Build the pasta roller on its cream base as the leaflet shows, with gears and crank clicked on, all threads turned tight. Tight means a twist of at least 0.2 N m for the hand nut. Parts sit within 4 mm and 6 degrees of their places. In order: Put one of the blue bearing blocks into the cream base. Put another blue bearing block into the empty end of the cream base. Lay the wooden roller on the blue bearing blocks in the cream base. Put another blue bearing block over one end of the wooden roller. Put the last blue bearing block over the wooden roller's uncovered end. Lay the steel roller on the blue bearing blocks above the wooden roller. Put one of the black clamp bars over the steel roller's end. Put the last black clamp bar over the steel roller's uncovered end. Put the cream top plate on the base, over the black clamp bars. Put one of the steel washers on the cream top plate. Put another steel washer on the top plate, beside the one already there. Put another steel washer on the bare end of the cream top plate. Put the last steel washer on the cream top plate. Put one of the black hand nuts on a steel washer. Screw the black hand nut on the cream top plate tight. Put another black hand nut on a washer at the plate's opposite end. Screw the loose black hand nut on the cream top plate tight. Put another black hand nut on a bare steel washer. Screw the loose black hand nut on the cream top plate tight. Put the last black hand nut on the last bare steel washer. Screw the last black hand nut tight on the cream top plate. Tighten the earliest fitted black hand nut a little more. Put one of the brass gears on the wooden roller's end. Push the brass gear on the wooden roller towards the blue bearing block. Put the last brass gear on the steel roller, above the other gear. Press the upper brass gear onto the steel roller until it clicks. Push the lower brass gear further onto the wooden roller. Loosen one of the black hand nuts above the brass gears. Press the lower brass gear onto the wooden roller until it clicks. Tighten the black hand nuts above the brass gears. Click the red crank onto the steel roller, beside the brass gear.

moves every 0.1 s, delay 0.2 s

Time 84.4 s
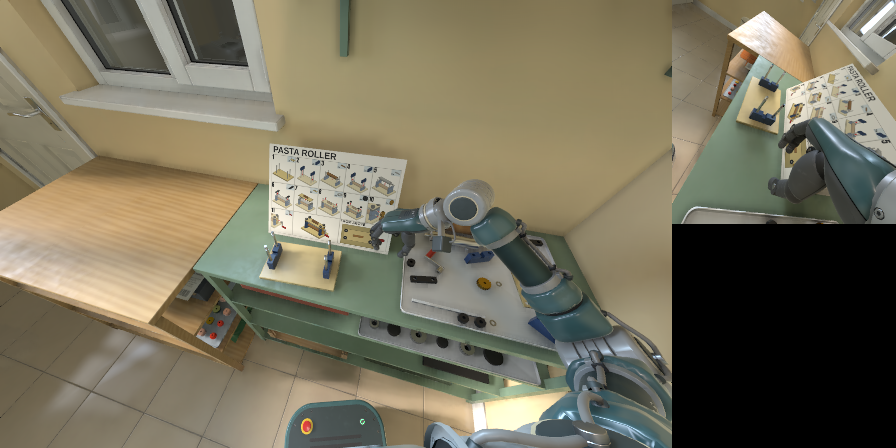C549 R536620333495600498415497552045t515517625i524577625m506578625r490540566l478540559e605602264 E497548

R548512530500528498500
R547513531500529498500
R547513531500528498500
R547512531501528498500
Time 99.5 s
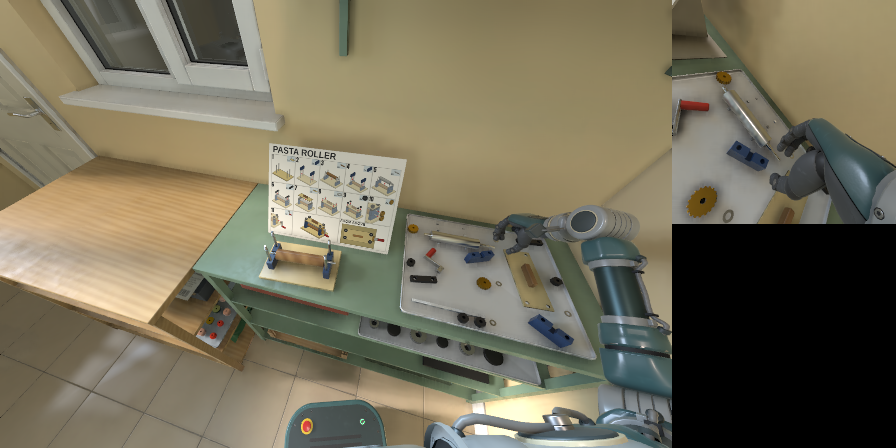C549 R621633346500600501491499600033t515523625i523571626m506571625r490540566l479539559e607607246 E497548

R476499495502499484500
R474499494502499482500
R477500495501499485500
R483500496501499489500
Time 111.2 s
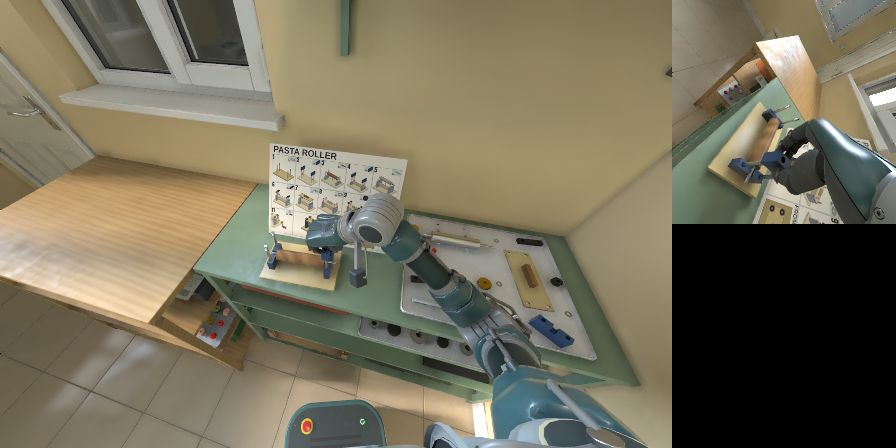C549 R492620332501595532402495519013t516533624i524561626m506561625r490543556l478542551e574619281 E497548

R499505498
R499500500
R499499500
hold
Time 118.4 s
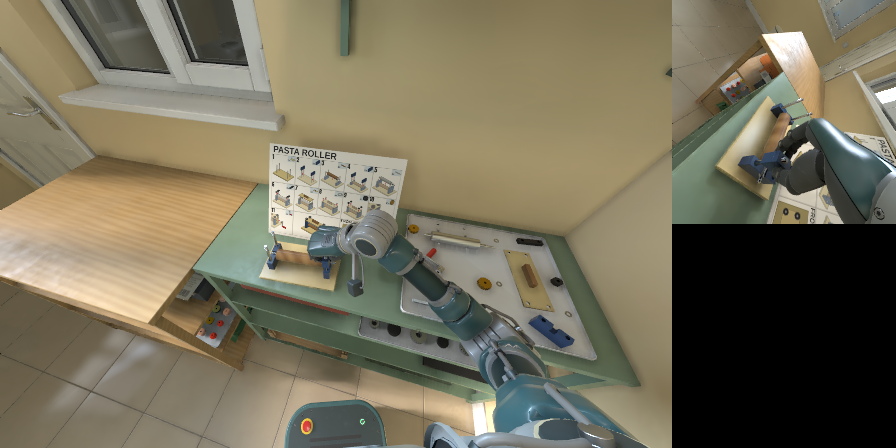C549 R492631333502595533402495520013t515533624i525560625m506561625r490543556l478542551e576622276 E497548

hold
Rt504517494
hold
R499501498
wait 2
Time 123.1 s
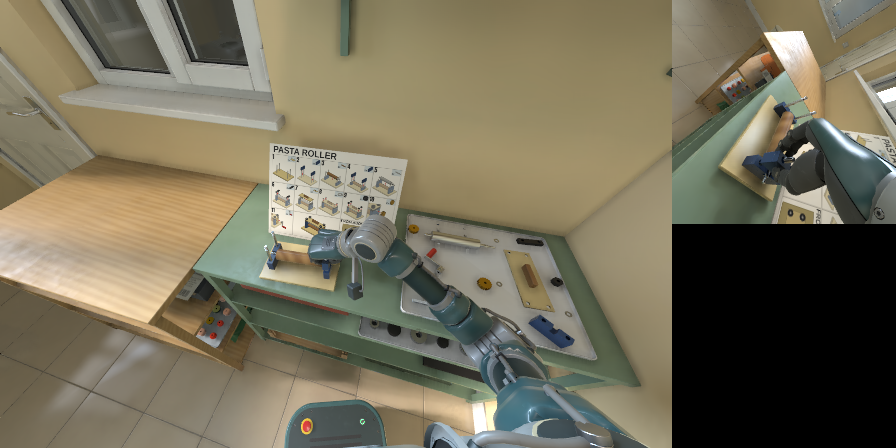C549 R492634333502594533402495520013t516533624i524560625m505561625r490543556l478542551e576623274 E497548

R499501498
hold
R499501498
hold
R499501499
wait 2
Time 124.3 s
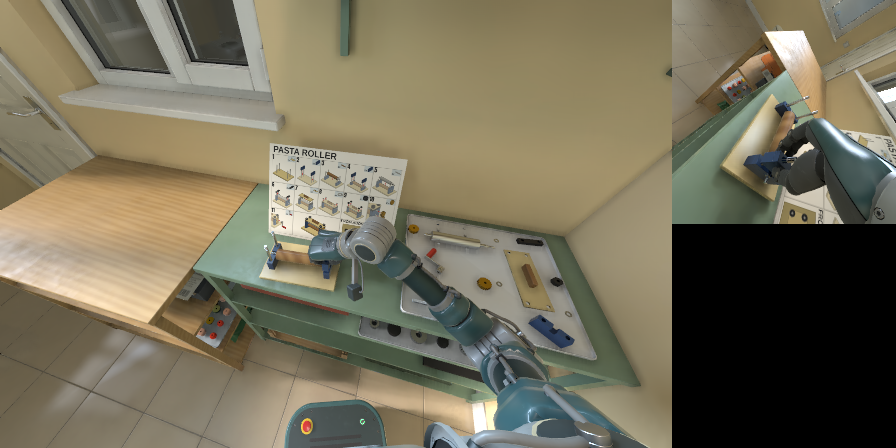C549 R492635333502594533402495520013t516533624i524560625m505561625r490543556l478542551e576623273 E497548

R499500497t503517494i498489496
R500502496
R499504496
R499504497
R499504497
R498504497
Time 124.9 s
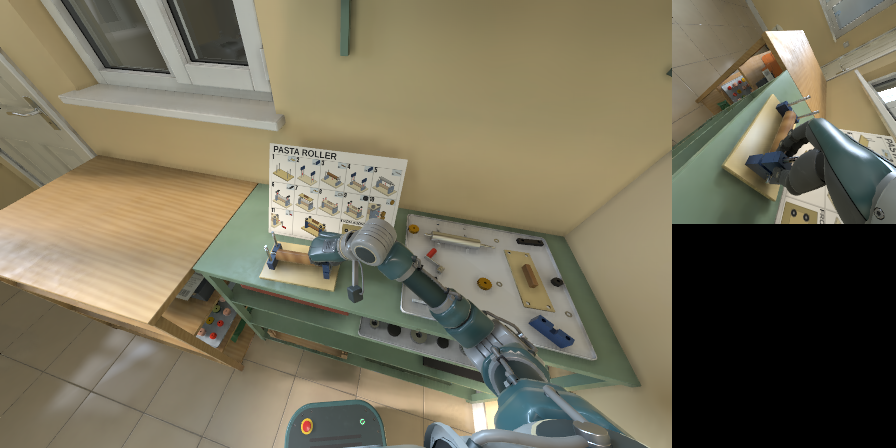C549 R492636332502594533402495520013t514533624i523560625m505562625r490543556l478542551e577623272 E497548

hold
hold
R499499499
hold
hold
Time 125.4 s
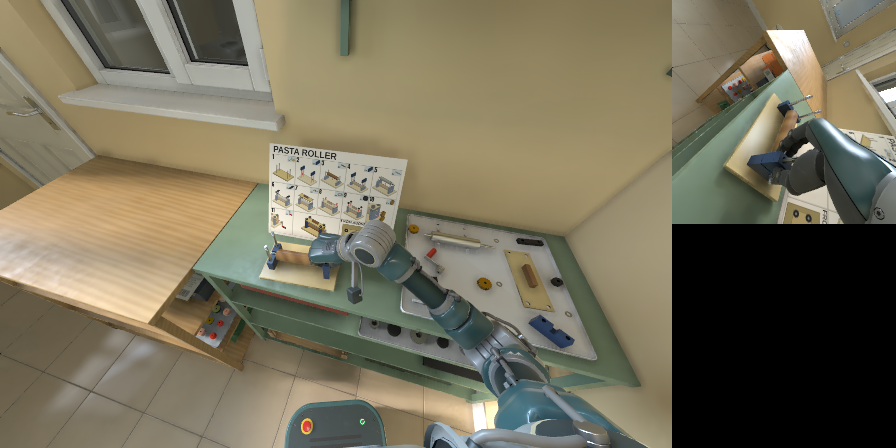C549 R492637332502594533402495520013t514533624i523560625m505562625r490543556l478542551e577623272 E497548

hold
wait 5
R499500499t503510497i499493498m500497499
Rt500502500i500499500m500499500
Rt500499500i500501500m500501500
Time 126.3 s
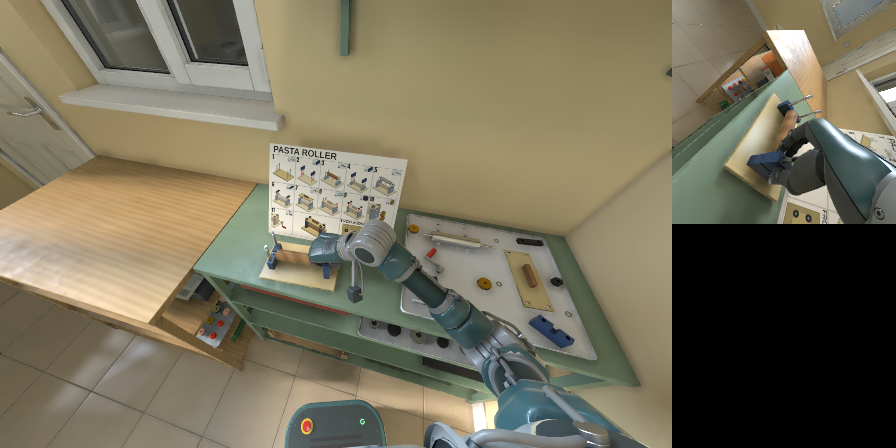C549 R492637333502594533402495520013t515533624i523561625m505562625r490543556l478542551e577623272 E497548

Rt500499500i500501500m500502500
Rt500499500i500502500m500502500
Rt500498500i500502500m500503500
Rt500495500i500505500m500505500r500499502l500499502
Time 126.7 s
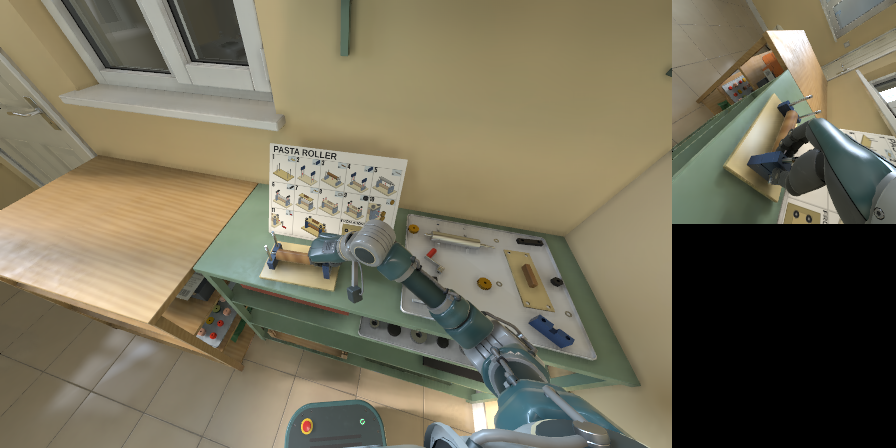C549 R492637333502595533402495520017t514531624i523562625m505563625r490543556l478542551e577623272 E497548

Ri500505500r501497504l500499503
Rt501496500m501503500r500498506l501498505
Rr500499503l501499503
R499494499r500500502l501498504
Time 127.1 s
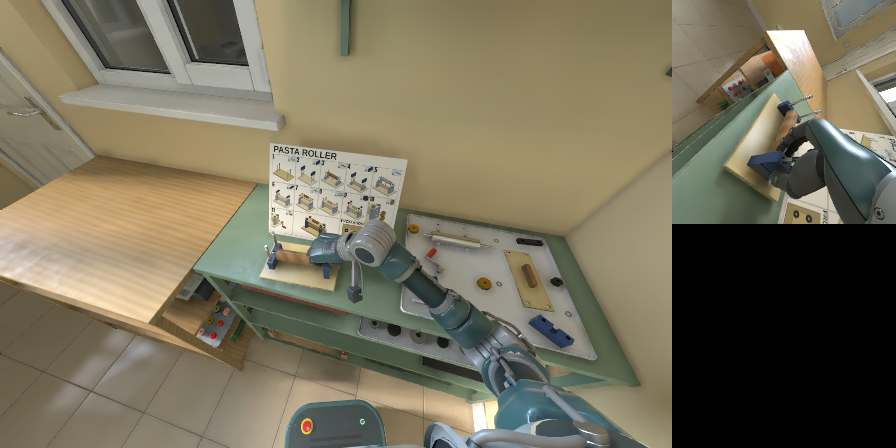C549 R492637333502595533402495520026t514526624i523567625m505568625r490541559l478541553e577623272 E497548

R499483498r500500502
R501469497500502501500t500498500i500502500m500502500l501499503
R508457498500505502500r500500502l500500502
R518452499499511503500t500498500r500500502
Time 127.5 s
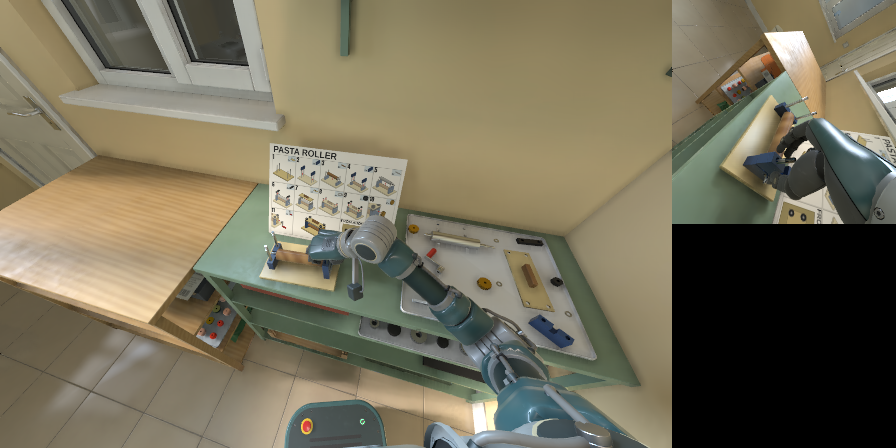C549 R492632332502595533402495520028t515525624i523568625m506569625r490540563l479539558e577623274 E497548

R532455499499519506500r500500502
R542462499498524508500e520494490
R549471499497527509500r500500501e522497482
R552479501497528509500e524497477
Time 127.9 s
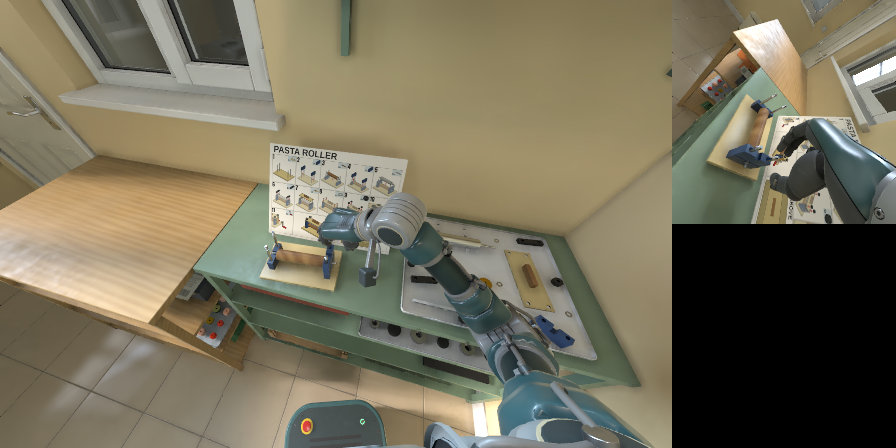C549 R503613332501595531409488540032t515523624i523570625m506571625r490540565l478539559e580618277 E497548

R555488502497528508500e525498471
R557494501496528507500e523498467
R558500498496528507500e521499463
R558504495496528506500e517501460
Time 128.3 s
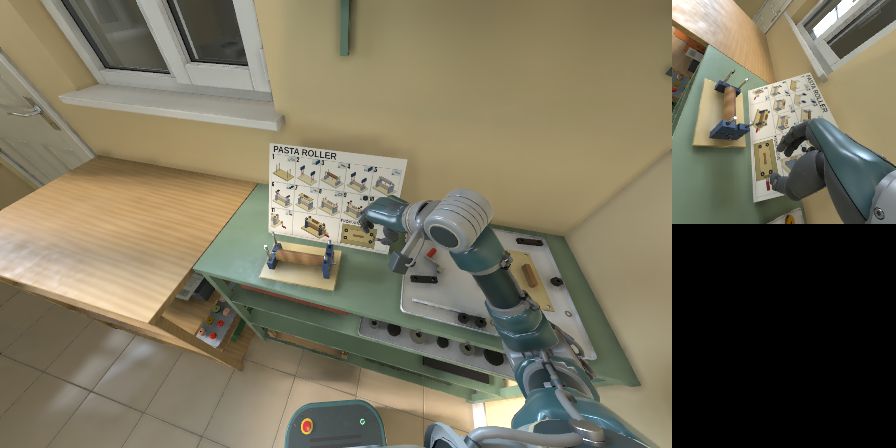C549 R526605333499597526435480573032t515523624i523570625m506571625r490540566l478539559e590617268 E497548

R557507492496527505500e512503459
R557509489496526504500e508504459
R556512485496525504500e503507459
R555513482496524503500e498508460
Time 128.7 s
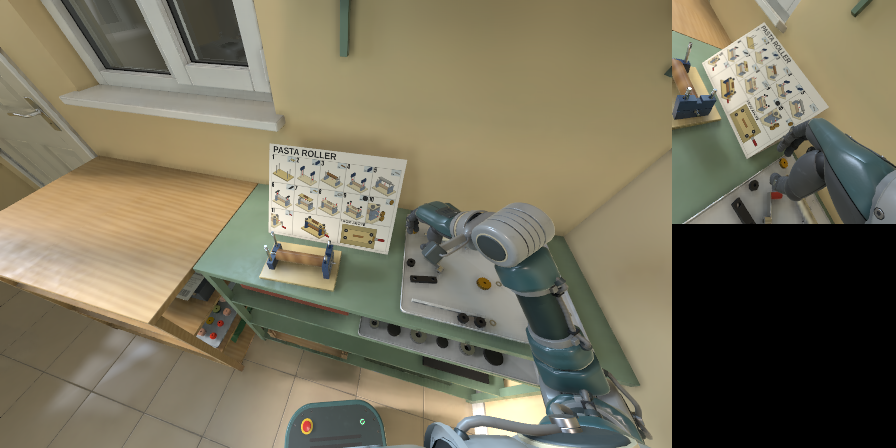C549 R551607331499598520471481594032t515523624i523570625m506571625r490540566l478539559e597617252 E497548

R554514480496523503500
R553515477496523503500
R552516474495523502500
R551516472495523502500
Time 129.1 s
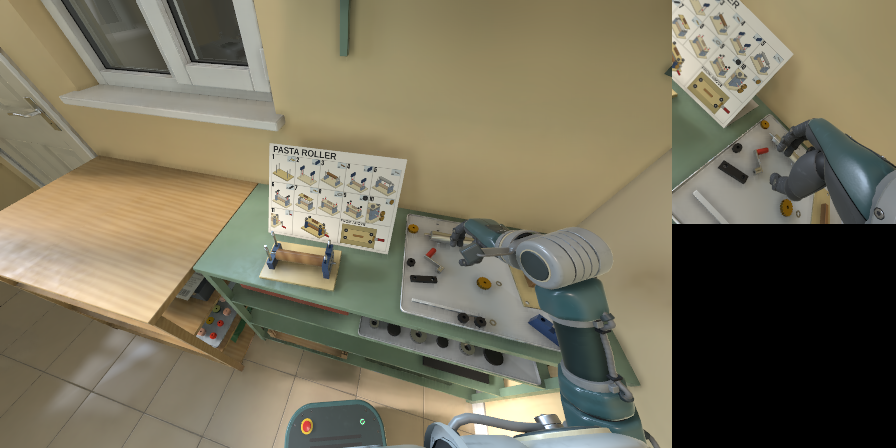C549 R575613323499599514507486599032t515523624i523570625m506571625r490540566l478539559e597620235 E497548

R550516471496522501500
R549517469496521501500
R548518468496520501500
R548519467496520500500
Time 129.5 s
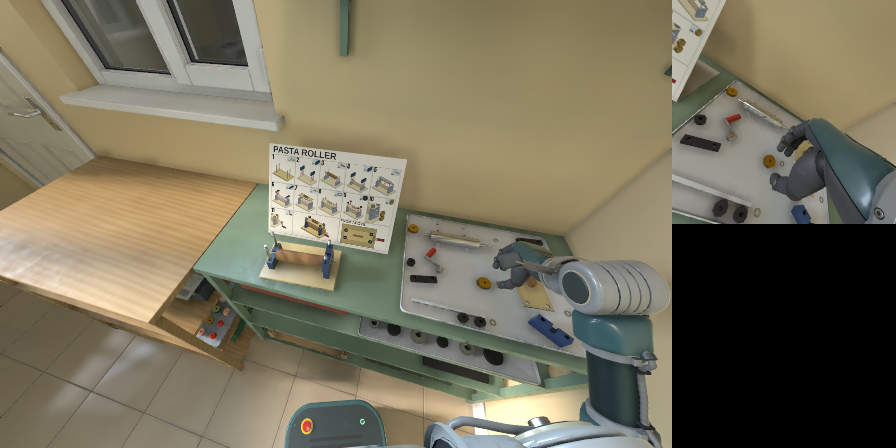C549 R598619311499600509539492592032t515523624i523570625m506571625r490540566l478539559e592623221 E497548

R547519466496519500500
R545518467496518500500
R543517468497517500500
R538515472497516500500
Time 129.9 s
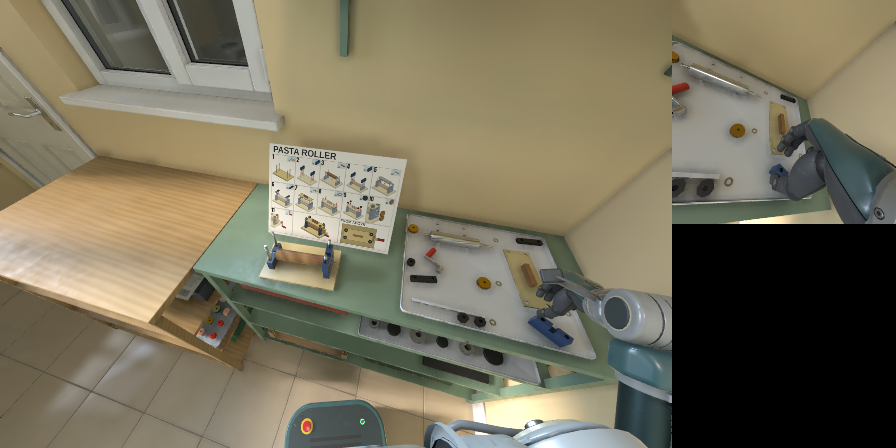C549 R619627297499600504564498577032t515523624i523570625m506571625r490540566l478539559e586625211 E497548

R528511479497512499500
R517507487498507499500
R508503494
R501501499500501500500
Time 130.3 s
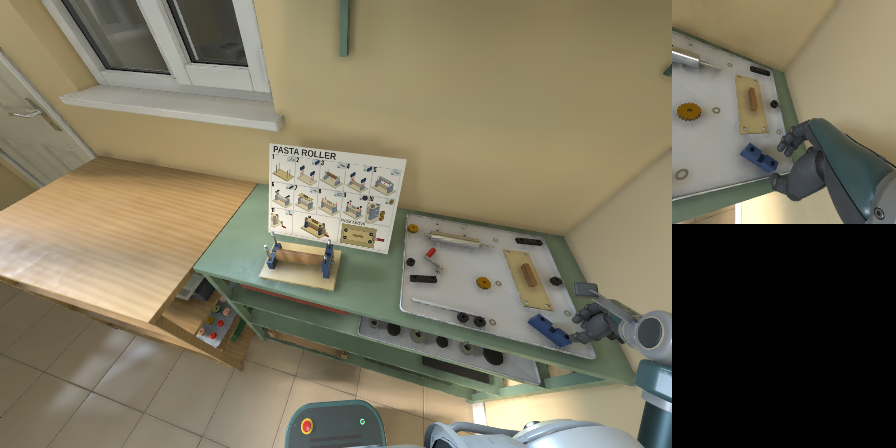C549 R633633286500600500578500563032t515523624i523570625m506571625r490540566l478539559e583625207 E497548

hold
hold
R499499500
hold
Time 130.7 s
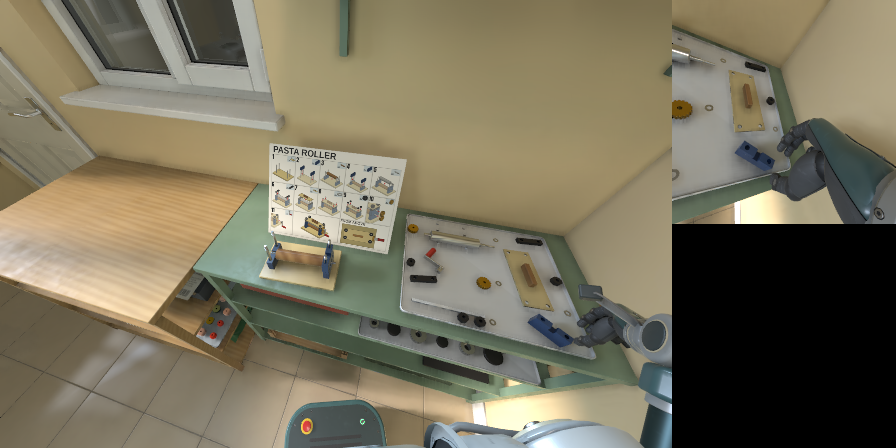C549 R635633285499600500579501561032t515523624i523570625m506571625r490540566l478539559e583625206 E497548

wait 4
R499499501
hold
R499500501
hold
hold
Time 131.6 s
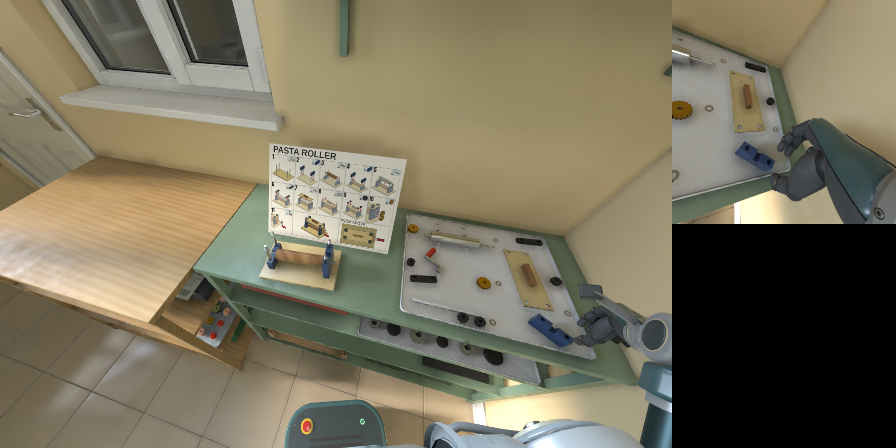C549 R635633285499600500579501562032t515523624i523570625m506571625r490540566l478539559e583625206 E497548

R501508504
R502518507500501499500
R503525508
R502527507t500502500i500497500m500497500
R501525503501500500500t500508500i500492500m500491500
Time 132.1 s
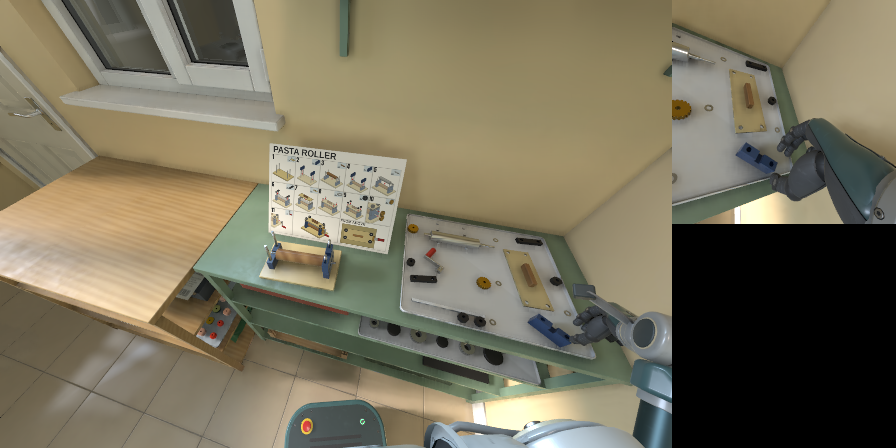C549 R635637287500600500579500561032t515523624i523570625m506571625r490540566l478539559e582626207 E497548

R500520501t500504500i501496500m500497500
R498511500t500506499i500498499m500497499r500500499
Rt500501500i500498500m500497500r500500501
Rt500503500i500496500m500495500r500500501
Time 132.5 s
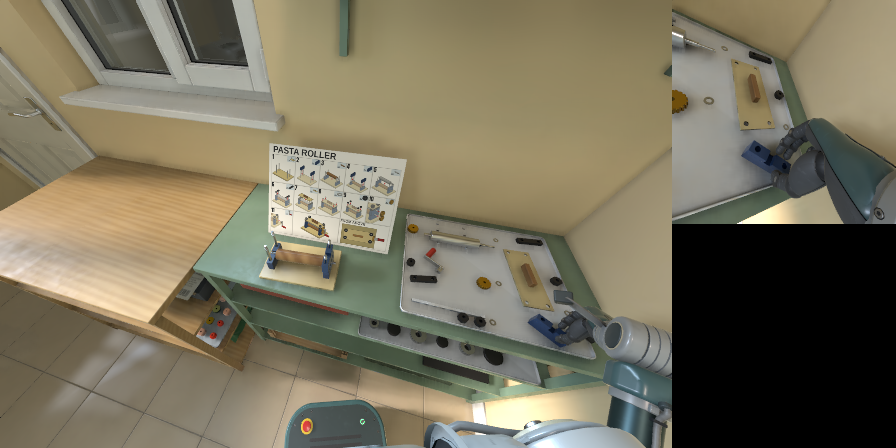C549 R636648289500600500579500561021t515528624i523565625m506565625r490540566l478539559e578628207 E497548

hold
Rt500503500i500496500m500497500
Rt500503499i500499499m500498499r500500499
Rt501510497i499496499m500495498r500500497l501500498
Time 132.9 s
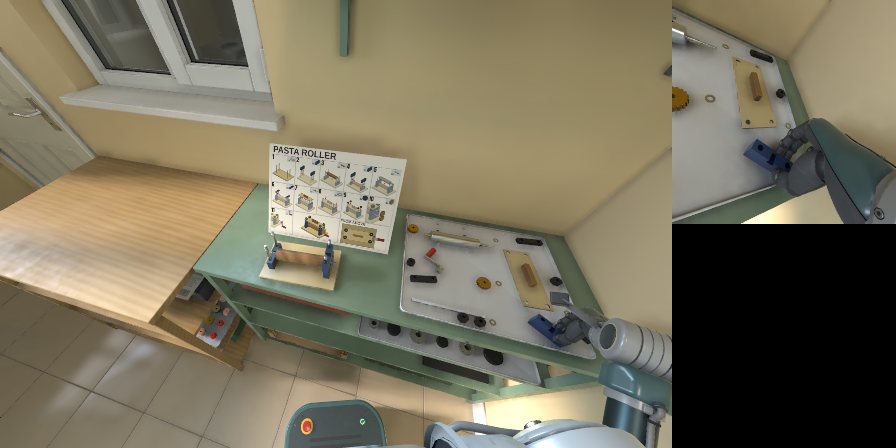C549 R636648289500600500579500561016t515530624i524562625m506562625r490540567l478539559e577629207 E497548

Rt501517494i499493497m499492496
R499498500t501517494i499492497r500500497l501501497
R498487500i499491497m499491496r500500497
R494475502500499501500t501516495r500500497l501500498
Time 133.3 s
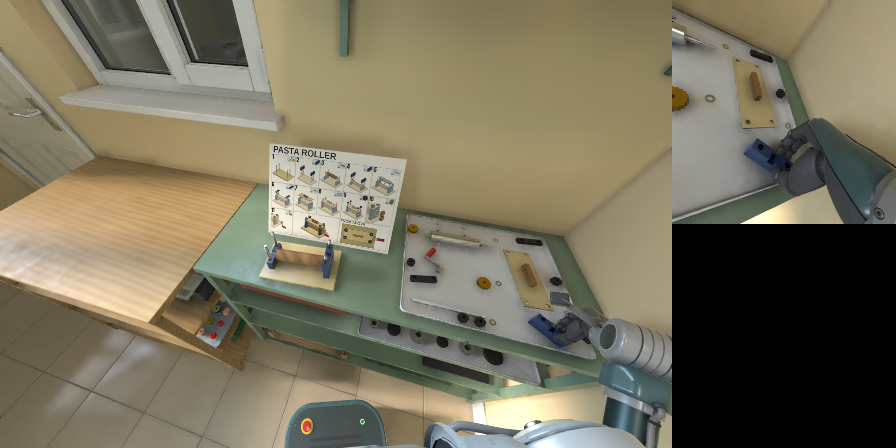C549 R636648289500600500579500561014t516532624i524561625m506561625r490540564l479539558e577629207 E497548

R479471512501495504500r500500497l500500498
R462473521502490506500r500500497l500500498
R452475526502488508500
R450477527502487509500m500492497r500501497l500501498
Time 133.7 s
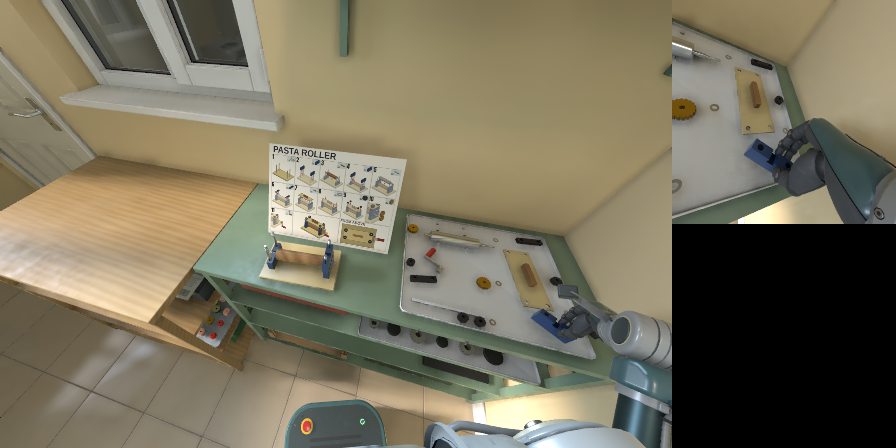C549 R632640291498600501578501563013t515532624i524560625m506560625r490540561l479540555e581627209 E497548

R450478528502487509500
R450478528503487509500
R450478528503487509500r499501499l500501498
R450480528503487509500e517492525
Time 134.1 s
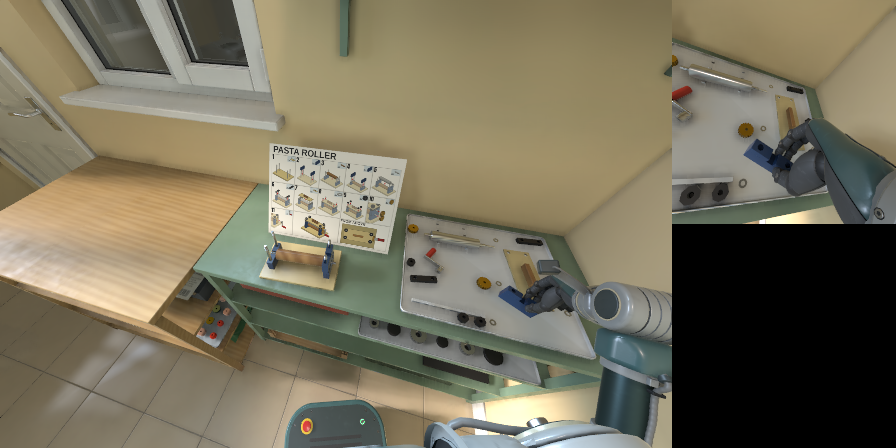C549 R611630302485599503564507576013t515532624i524560625m506560625r490541558l479541553e585628217 E497548

R449482528503486508500e520488522
R448485527503485508500r500501499e512492526
R446487527504485508500
R445489527504484507500
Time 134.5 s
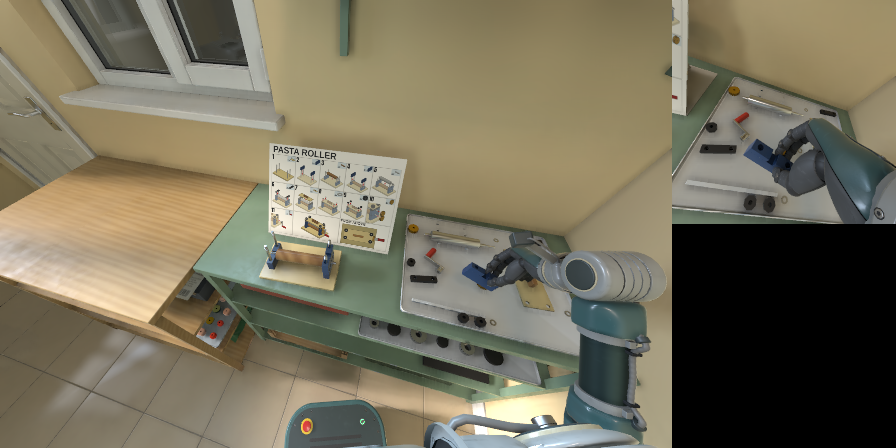C549 R589622315473596502546511588013t515532624i524560625m506560625r490542557l478542551e591625229 E497548

R444492526504483507500
R444493526505483507500
R444493526505483507500
R443492525505483506500
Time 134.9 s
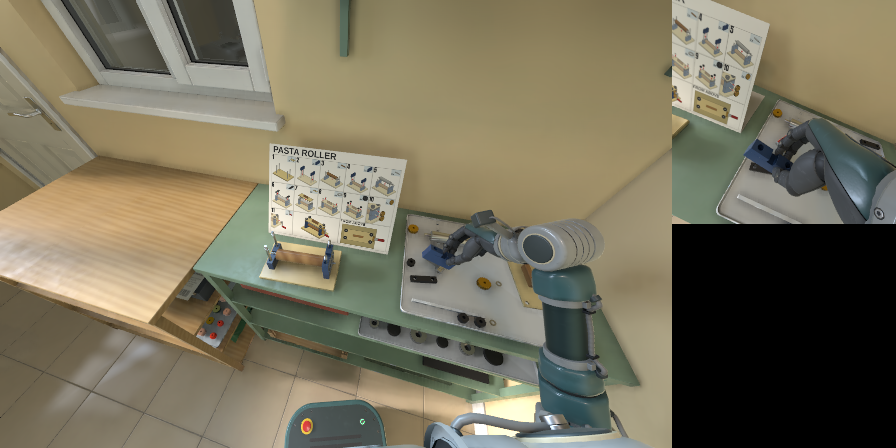C549 R566617326463593499523510597013t515532624i524560625m506560625r490542556l478542551e591625243 E497548

R443491523506482505500e480503535
R442490520506481504500e477503535
R440488517506481503500
R440486515506481503500
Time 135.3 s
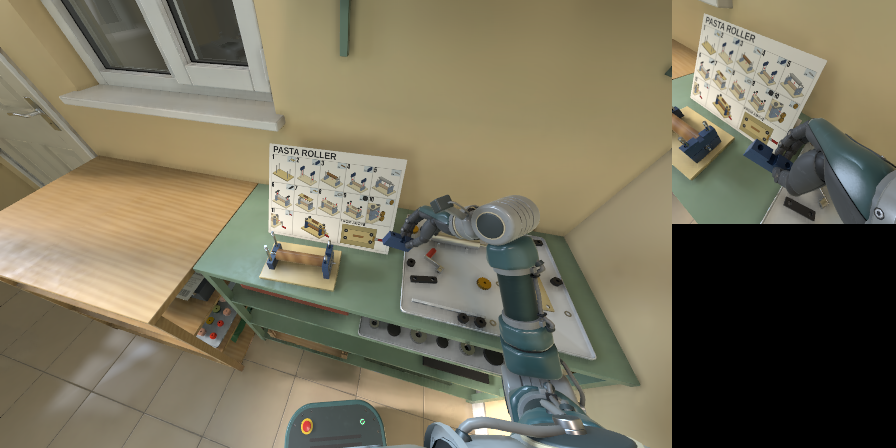C549 R541614336456590495497504600013t515532624i524560625m506560625r490542556l478542551e584625258 E497548

R440485513507480502500
R440484512507479501500
R439484509507479500500
R438484507507478499500e466489535
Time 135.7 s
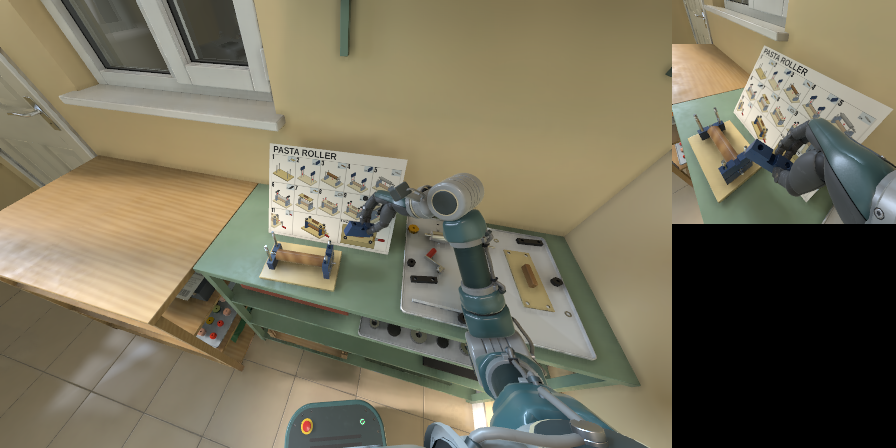C549 R516608343456589490468495595013t515532624i524560625m506560625r490542556l478542551e574624273 E497548

R438484504508477498500e463486534
R438485502509477496500
R437489501510476494500e468476533
R437495501510475492500e480464535
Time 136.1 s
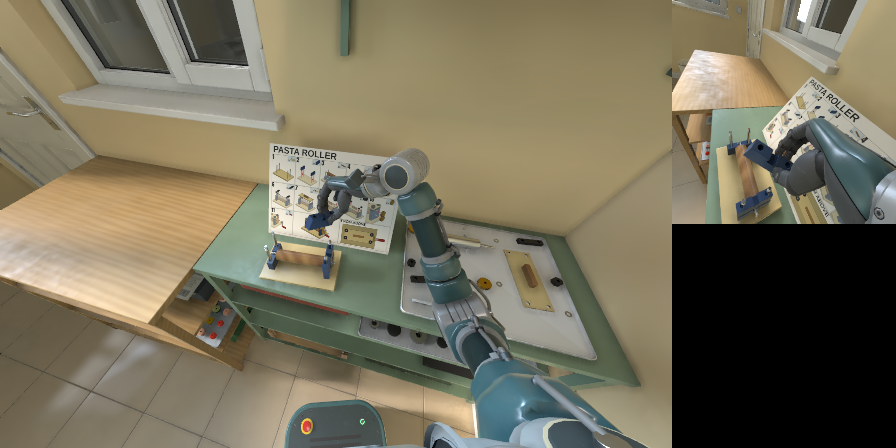C549 R490602346462591485439487578013t515532624i524560625m506560625r490542556l478542551e560618289 E497548

R440508504510475489500e488456535
R446521508511476487500e479462528
R452530511511479487500e466476518
R457533511510481488500
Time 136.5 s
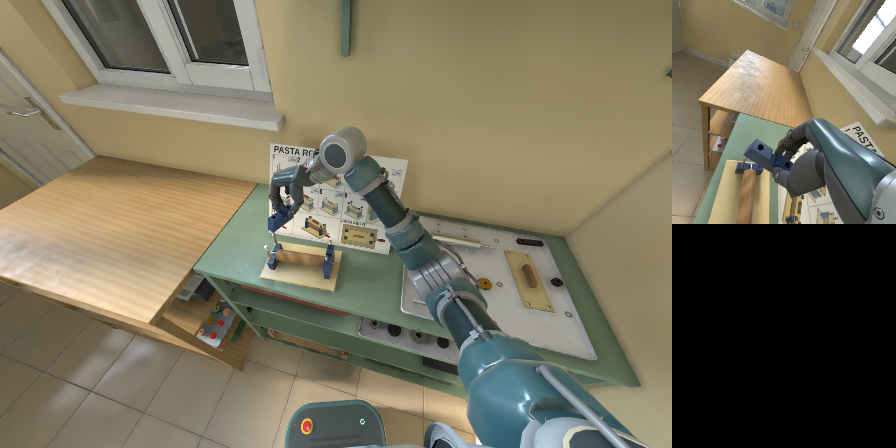C549 R464600346479597488413488548013t515532624i524560625m506560625r490542556l478542551e550604303 E497548

R471531507507487491500
R486524503504494496500
R496514501502498499500
hold
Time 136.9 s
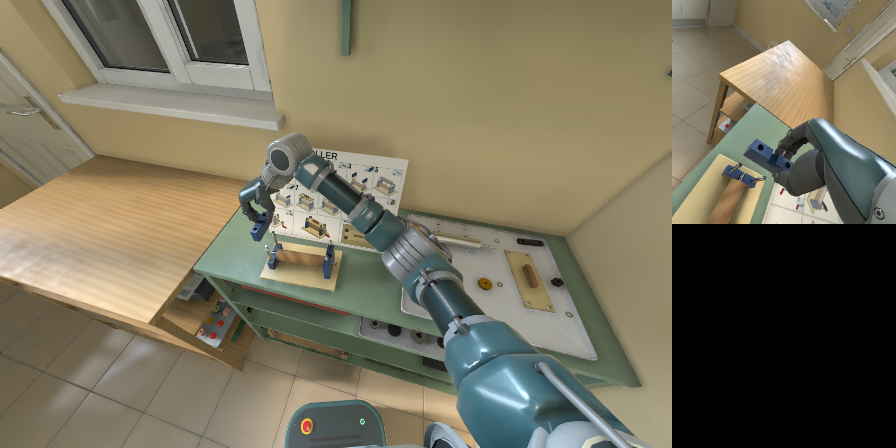C549 R448613351499600498402500521013t515532624i524560625m506560625r490542556l478542551e537596308 E497548

hold
hold
hold
hold
hold
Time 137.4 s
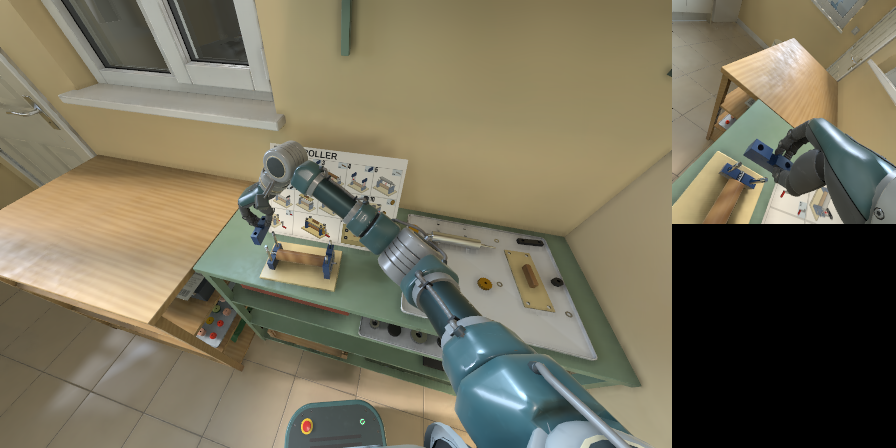C549 R446617351500600500402500520013t515532624i524560625m506560625r490542556l478542551e535597308 E497548

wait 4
R499499498
hold
R499500498
R500500498
hold
hold
R501500498
R503501496500500501500
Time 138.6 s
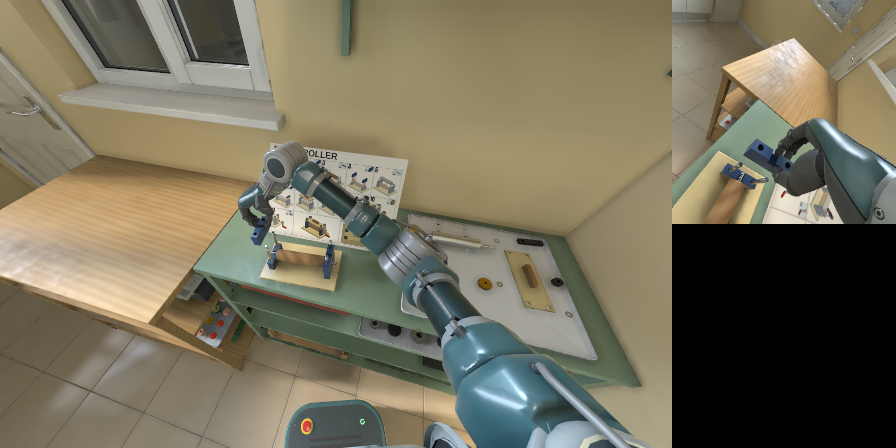C549 R446617351500600500402500520013t515532624i524560625m506560625r490542556l478542551e535597308 E497548

R505501496
R505501496500499501500
R504500496500499501500
R504501496500500501500
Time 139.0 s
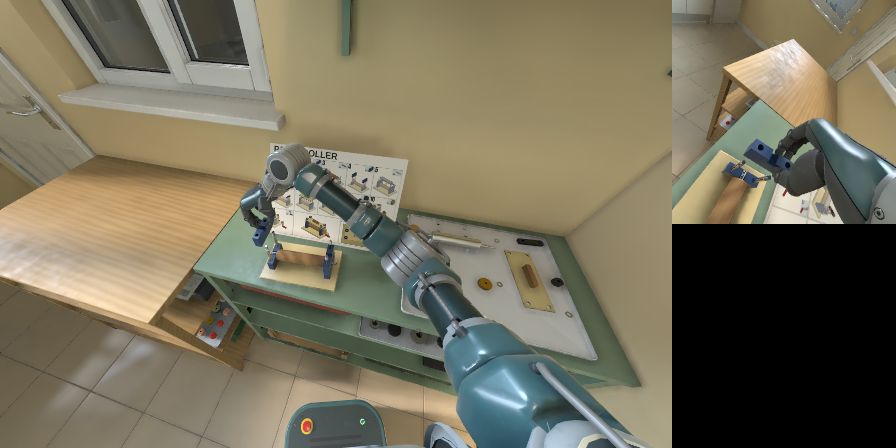C549 R448618350499600500402499520013t515532624i524560625m506560625r490542556l478542551e537598307 E497548

R504500495500500501500
R504501495500500501500
R504501496500500501500
R503502497500500501500
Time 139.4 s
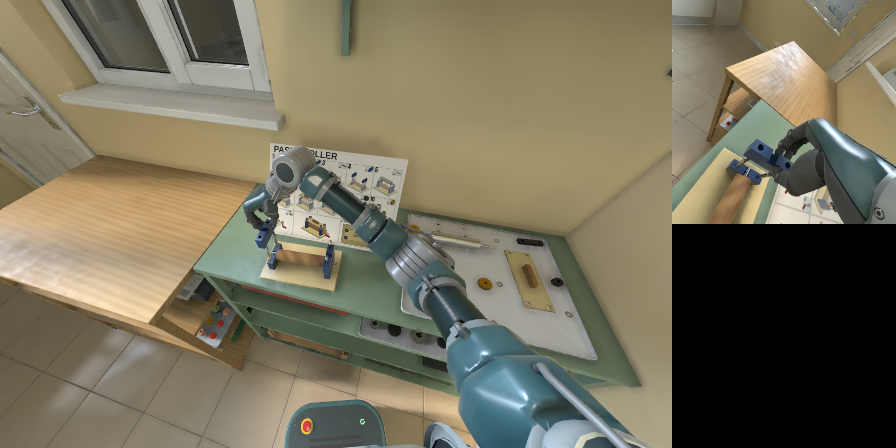C549 R450618349497600500402498519013t515532624i524560625m506560625r490542556l478542551e540600306 E497548

R501503499
R499504500t503516495i498492497r500501500
R499504500
R499505499
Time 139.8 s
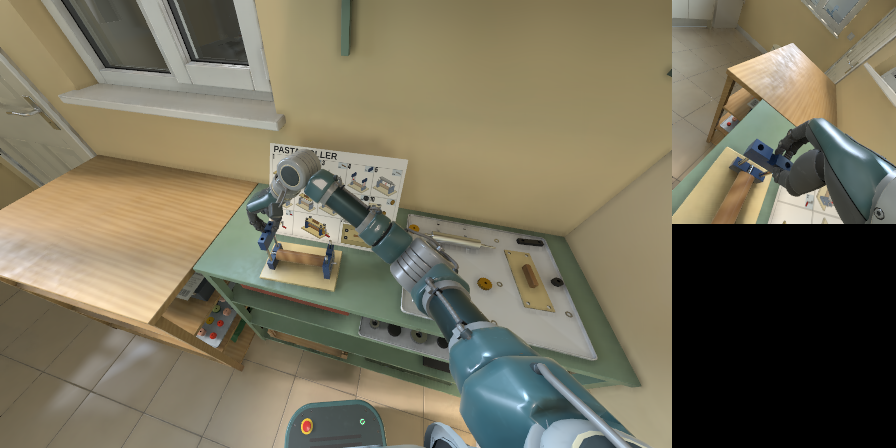C549 R451619348496600500402496519013t515532624i524560625m506560625r490542556l478542551e542601306 E497548

R499500500
hold
hold
hold
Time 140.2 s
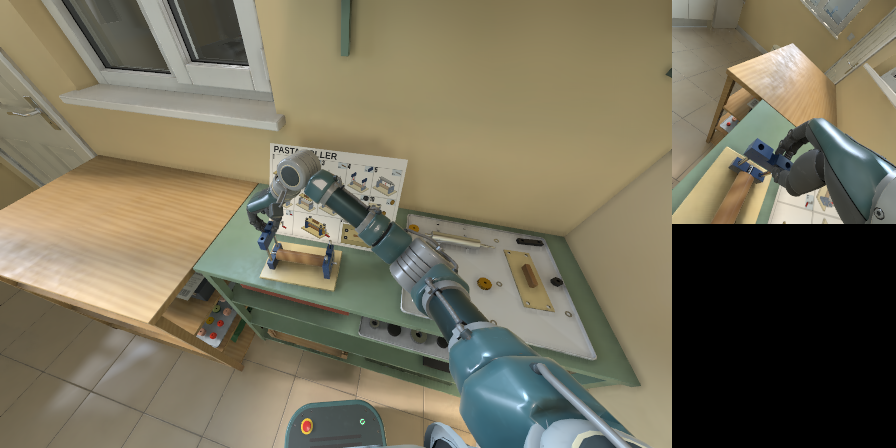C549 R451619349496600500402496519013t516532624i523560625m506560625r490543556l478542551e541601306 E497548

hold
R499499498
R497498499
R493494499t501517495i499492498
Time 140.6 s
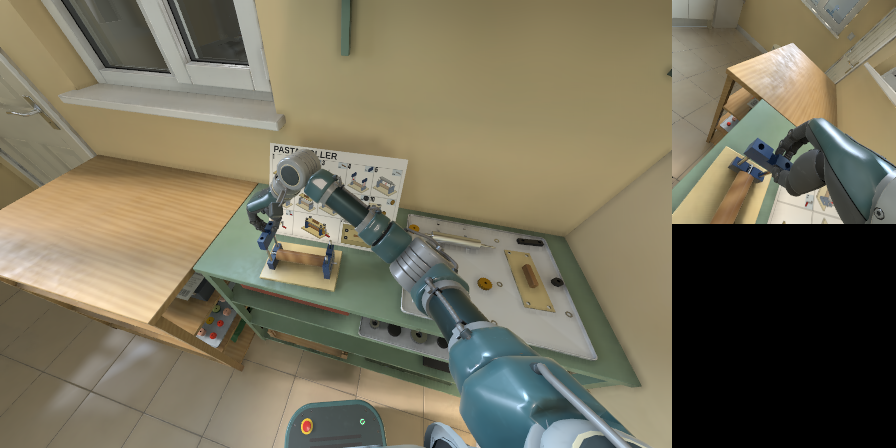C549 R451619349496600500402496519013t516532624i523560625m506560625r490543556l478542551e541601306 E497548

R488492499501500499500
R484494499
R484498499501500499500
hold
